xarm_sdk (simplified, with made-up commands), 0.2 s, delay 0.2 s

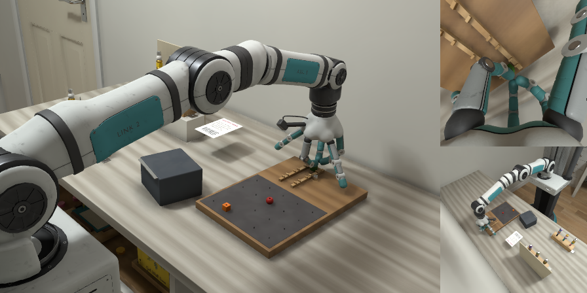R 830 -7 35, 8 0 -100, 99 -14 8, 6, tips 0 -11 133, 113 -36 129, 7 8 133, -7 9 133, -113 -37 129. Base. Camera -111 -565 622, 64 62 -46, 71 -70 3
arm.set_servo_cartesian([829.6, -6.7, 35.4, 175.5, -0.7, 81.9])
arm.set_gripper_position(33)
arm.move_thumb(0.0, -11.2, 133.0)
arm.move_index(112.6, -36.3, 129.2)
arm.move_middle(7.4, 8.4, 133.0)
arm.move_ring(-6.7, 8.5, 133.0)
arm.move_little(-113.2, -36.6, 128.8)
base.move(0.0, 0.0, 0.0)

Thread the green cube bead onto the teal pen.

arm.set_servo_cartesian([825.3, -8.4, 46.3, 175.6, -0.6, 82.7])
arm.set_gripper_position(148)
arm.move_thumb(0.0, -24.6, 133.1)
arm.move_index(112.3, -36.9, 129.3)
arm.move_middle(13.5, 18.4, 132.0)
arm.move_ring(-13.3, 17.5, 132.1)
arm.move_little(-113.2, -36.5, 129.0)
base.move(0.0, 0.1, 0.0)
